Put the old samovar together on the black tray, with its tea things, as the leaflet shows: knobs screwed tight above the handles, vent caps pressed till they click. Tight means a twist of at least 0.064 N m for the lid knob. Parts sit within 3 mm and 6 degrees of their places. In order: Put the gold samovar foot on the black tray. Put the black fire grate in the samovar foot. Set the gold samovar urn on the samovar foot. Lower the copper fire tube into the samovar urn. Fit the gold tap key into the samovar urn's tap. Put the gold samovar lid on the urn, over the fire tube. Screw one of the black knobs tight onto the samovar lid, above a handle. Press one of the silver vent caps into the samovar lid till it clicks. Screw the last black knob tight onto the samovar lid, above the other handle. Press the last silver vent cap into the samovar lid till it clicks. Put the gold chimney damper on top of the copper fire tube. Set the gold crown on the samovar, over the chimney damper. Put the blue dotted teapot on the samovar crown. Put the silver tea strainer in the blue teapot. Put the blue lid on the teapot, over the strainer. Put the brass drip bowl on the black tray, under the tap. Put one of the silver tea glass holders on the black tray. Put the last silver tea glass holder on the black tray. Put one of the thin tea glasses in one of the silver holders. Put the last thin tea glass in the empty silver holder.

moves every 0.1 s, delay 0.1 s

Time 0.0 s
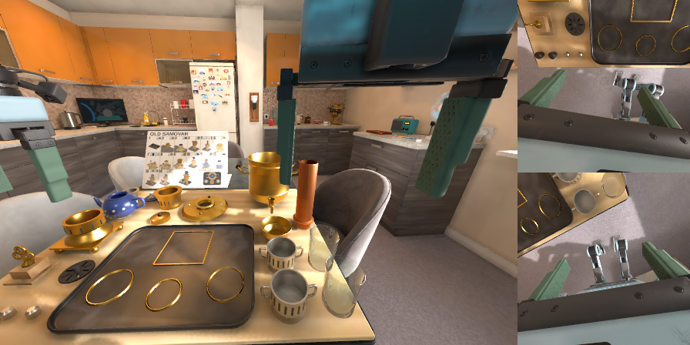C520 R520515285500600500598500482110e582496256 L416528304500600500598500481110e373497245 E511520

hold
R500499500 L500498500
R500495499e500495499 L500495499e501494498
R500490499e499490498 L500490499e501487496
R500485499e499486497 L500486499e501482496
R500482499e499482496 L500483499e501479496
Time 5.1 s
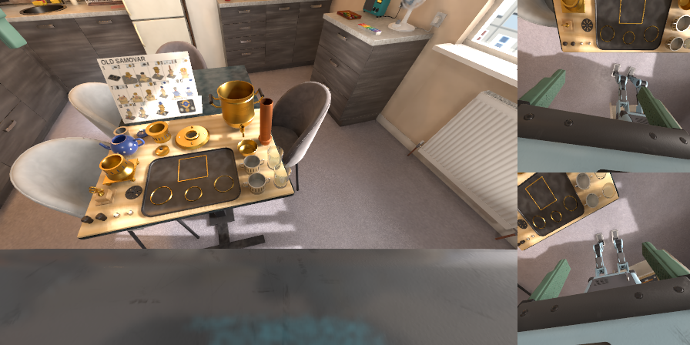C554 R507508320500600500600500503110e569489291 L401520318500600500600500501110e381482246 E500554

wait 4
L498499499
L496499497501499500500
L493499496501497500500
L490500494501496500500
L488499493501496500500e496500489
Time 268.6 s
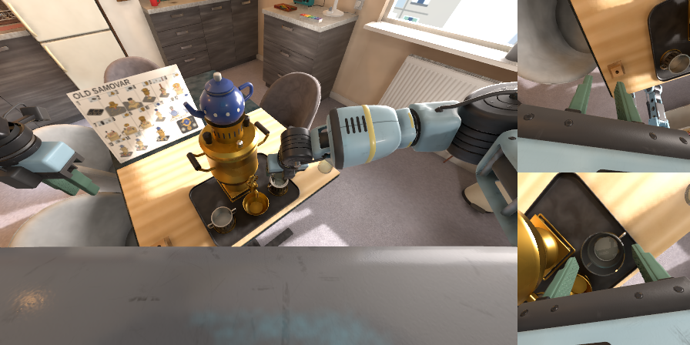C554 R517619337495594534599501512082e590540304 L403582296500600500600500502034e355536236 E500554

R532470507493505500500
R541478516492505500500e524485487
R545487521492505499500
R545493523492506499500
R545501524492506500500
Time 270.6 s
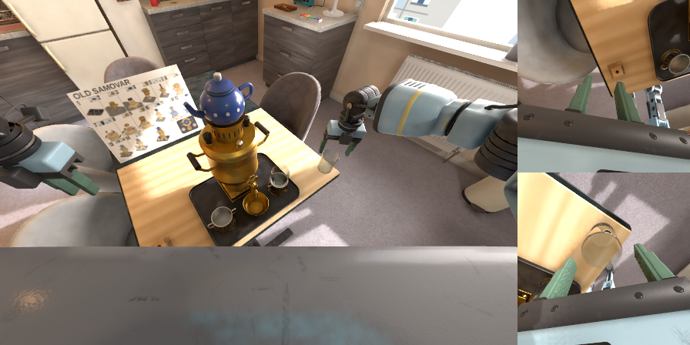C554 R568622364499600500599501486088e603545298 L403582296500600500600500502034e355536236 E500554

R498519500
R499513501501500500500
R500507500
hold
hold
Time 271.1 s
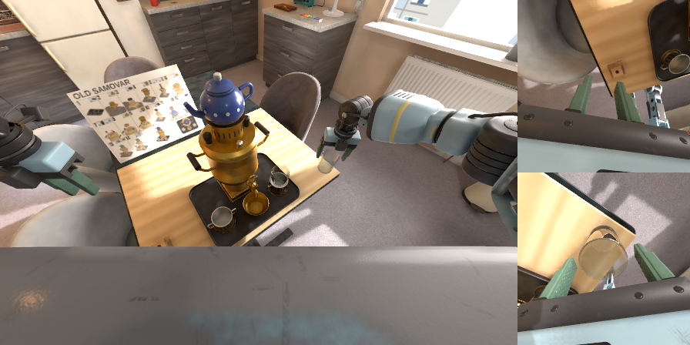C554 R568630364499600501599501486088e602549299 L403582296500600500600500502034e355536236 E500554

R500500500500500500497
hold
R500500500500500500497
hold
R500500500500500500497
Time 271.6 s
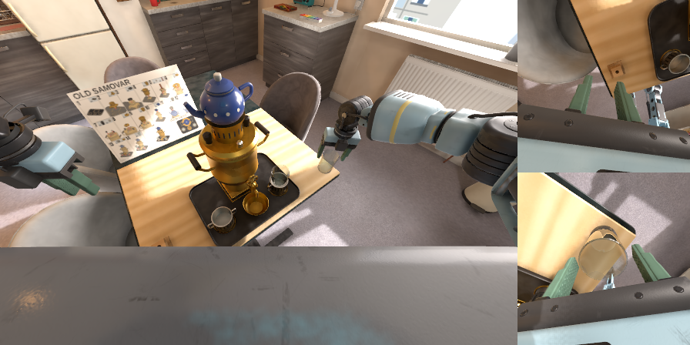C554 R568630364499600501599501486082e602549299 L403582296500600500600500502034e355536236 E500554

hold
R500500500500500500497
hold
R500500500500500500497
hold
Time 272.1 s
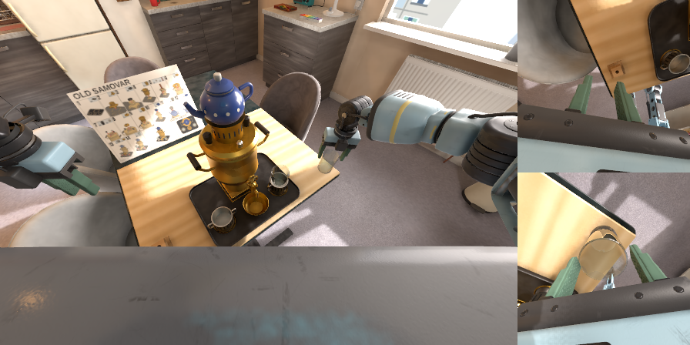C554 R568630364499600501599501486073e602549299 L403582296500600500600500502034e355536236 E500554

R500500500500500500497
hold
R500500500500500500497
hold
R500500500500500500497
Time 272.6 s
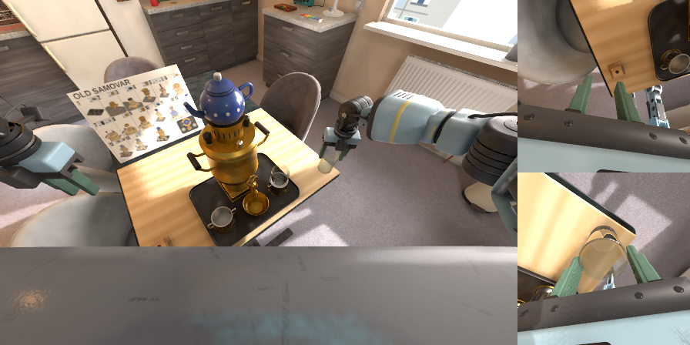C554 R568630364499600501599501486065e602549299 L403582296500600500600500502034e355536236 E500554

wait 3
R500488499e502489500
R498474497
R491465488500499500500
R483465475500497500500
R478467468500497500500
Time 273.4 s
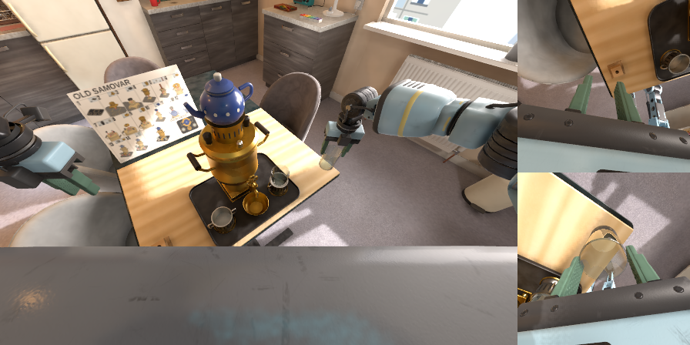C554 R566621361499600501599501487065e605542298 L403582296500600500600500502034e355536236 E500554

R474472464499497500500
R471476463499497500500
R469478463500497500500
R468480463
R467482463499498501500e496486501
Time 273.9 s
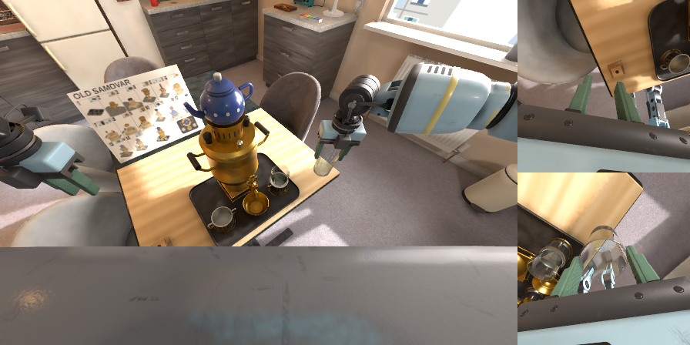C554 R552606342499600501600501493065e611533293 L403582296500600500600500502034e355536236 E500554

R464484464499497501500
R463485465499497500500
R461487465499497500500
R461488466500497500500
R459489468500497500500e473489513
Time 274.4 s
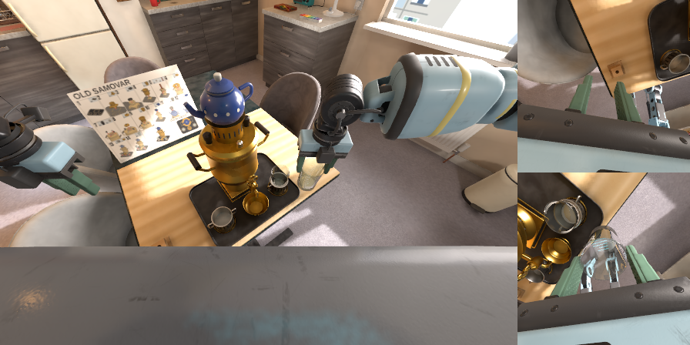C554 R533597321499600501600501498065e605527296 L403582296500600500600500502034e355536236 E500554

R458491470500497501500e467490514
R456493473500497501500e464492514
R454496475e460494514
R452498478499498500500e454498514
R451501481499497500500e451501512
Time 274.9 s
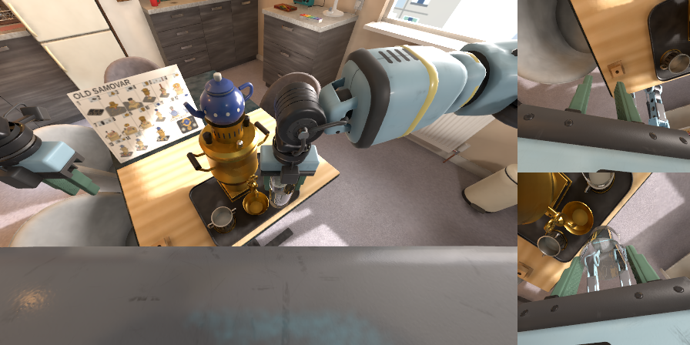C554 R510593305499600501600501503065e587522303 L403582296500600500600500502034e355536236 E500554

R450505486500497500500e450503509
R449507491501497501500e448504505
R451514498500497501500
R453519505500497501500
R459527510500497500500
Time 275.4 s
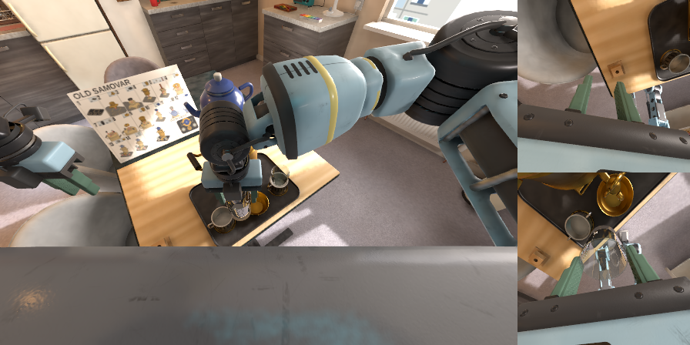C554 R486595297499600500600501508065e559524307 L403582296500600500600500502034e355536236 E500554

R466531513500497500500
R480531511
R493526506501499501500
R500515503
R501505501
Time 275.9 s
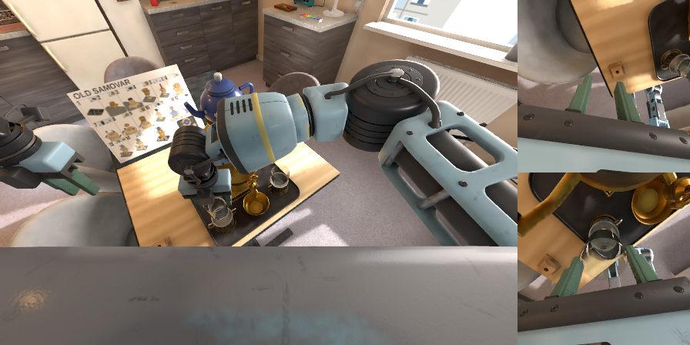C554 R468612302499600500599501512065e543536306 L403582296500600500600500502034e355536236 E500554

hold
hold
R501504500500500499500
R501508499
R500510499
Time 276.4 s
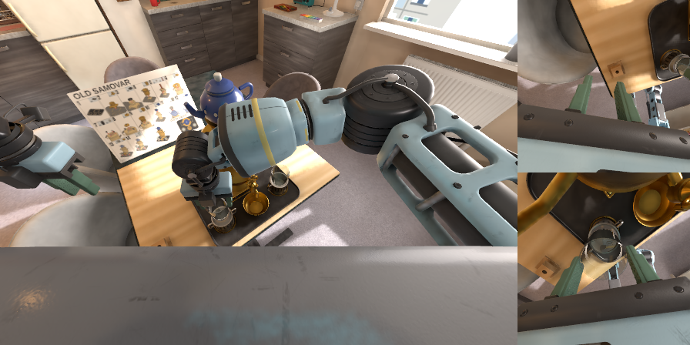C554 R468614302499600500599501512065e543537306 L403582296500600500600500502034e355536236 E500554

R500510500
R500512500
R500514500
R500516500
R500515500
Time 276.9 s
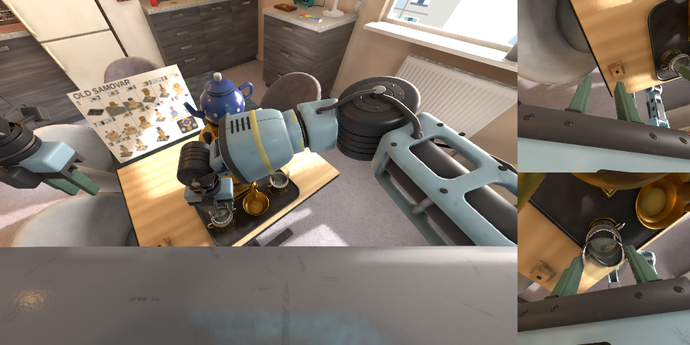C554 R468620302499600500599501512065e542541306 L403582296500600500600500502034e355536236 E500554

R500511500
R501507500
R501503500
hold
hold
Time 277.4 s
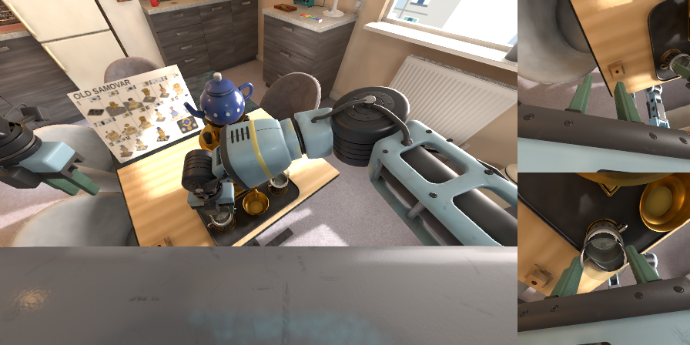C554 R468625302499600500599501512065e541544306 L403582296500600500600500502034e355536236 E500554

hold
R501500501500500499517
hold
R500500500
hold
hold
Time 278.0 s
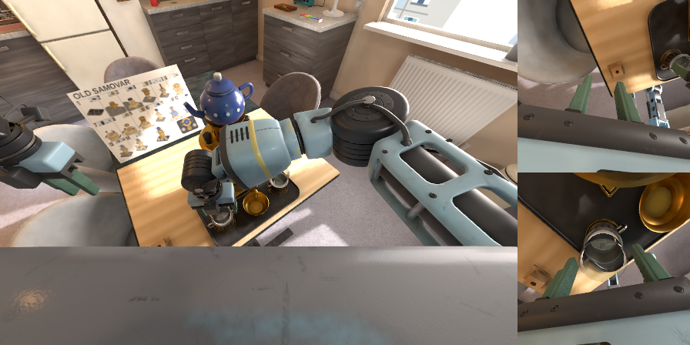C554 R468625302500600500599500512083e541544306 L403582296500600500600500502034e355536236 E500554

hold
R500487501
R502474500e505481502
R511466494e514474503
R521463488499501500500
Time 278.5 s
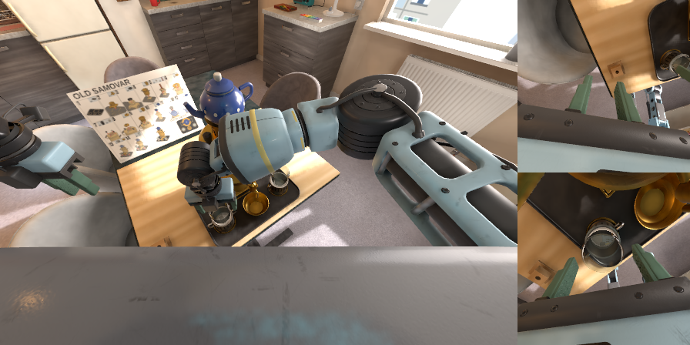C554 R469618301500600500599500512083e542540306 L403582296500600500600500502034e355536236 E500554

R530463487
R537467488500501500500
R541469490500501500500
R543471492499501500500
R545474493499502500500
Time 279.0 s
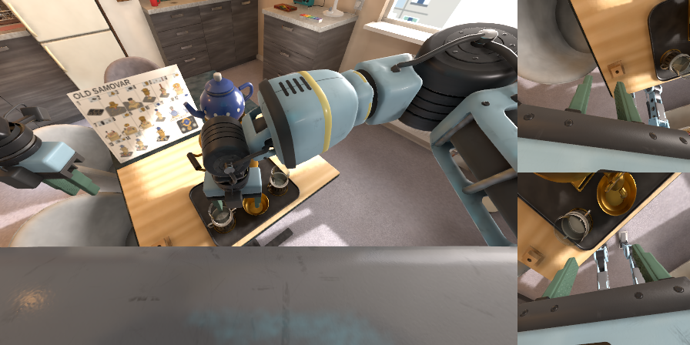C554 R488599296499600500599501510083e560526307 L403582296500600500600500502034e355536236 E500554

R547476494e547481490
R547477496499501499500
R548478497
R549480498499501499500
R550481499
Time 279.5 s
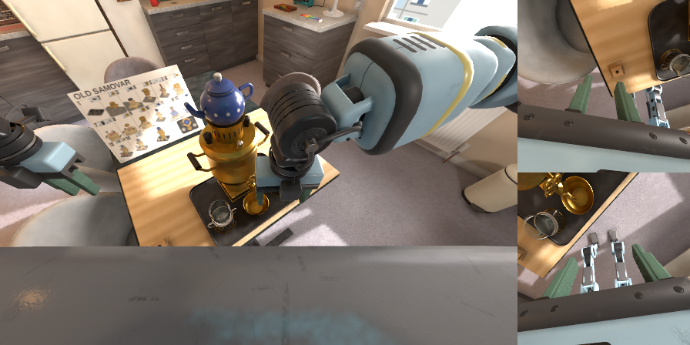C554 R514586294499600500600500508083e587518302 L403582296500600500600500502034e355536236 E500554

R550483499500501500500e552495471
R551485499499502500500
R551486501
R552487502
R552489502500501499500e543509458
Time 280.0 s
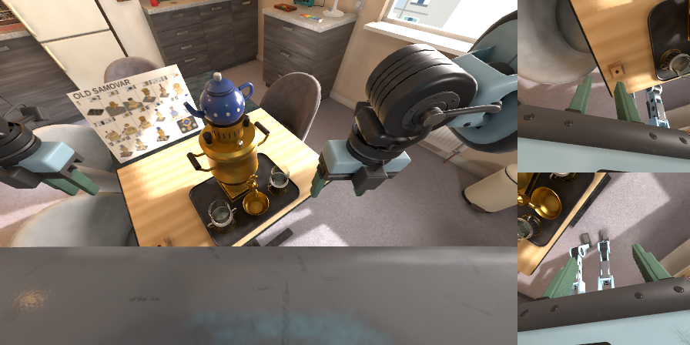C554 R541577294499600500600501506083e616517286 L403582296500600500600500502034e355536236 E500554

R552490502e538509456
R552492503500501499500e533513456
R553495504499502500500e529518456
R553498505e525519457
R553502505500501499500
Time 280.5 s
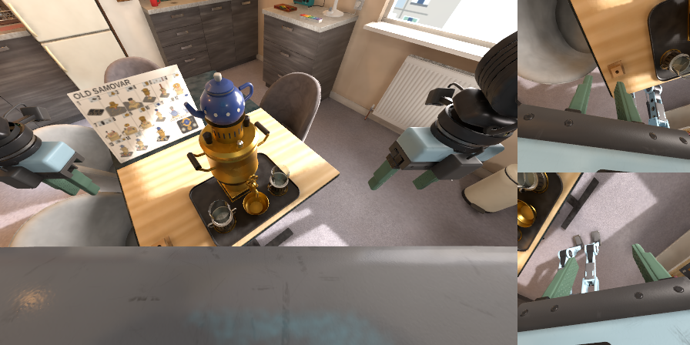C554 R570572297499600500600501504083e637524262 L403582296500600500600500502034e355536236 E500554

R552508505500501499500
R548515505
R534520504500501499500
R519521503
R508514501
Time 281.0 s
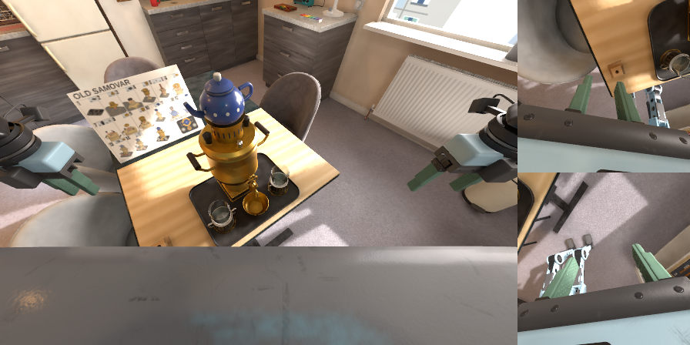C554 R593579299499600500600501502083e644534243 L403581296500600500600500502034e355536236 E500554

hold
hold
hold
hold
hold
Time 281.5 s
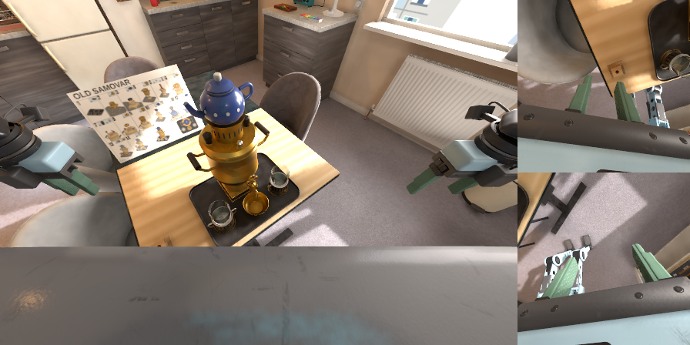C554 R594581299500600500600500502083e645536242 L403582296500600500600500502034e355536236 E500554

hold
hold
hold
hold
hold
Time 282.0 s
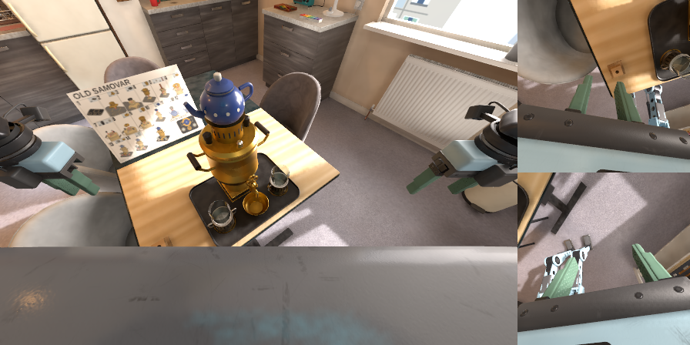C554 R594581299500600500600500502083e645536242 L403582296500600500600500502034e355536236 E500554

done
